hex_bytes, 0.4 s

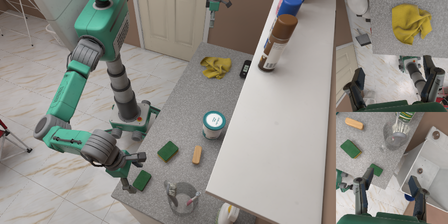R -135 744 240, 33 94 -10, -16 -5 -99, 79. L 238 771 1187, 0 100 0, -16 0 -99, 116. Base. Camera 1029, -3 82 57, 100 3 0

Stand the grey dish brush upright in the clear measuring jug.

7B47F97778088137EE00C800800800800800800000800800800
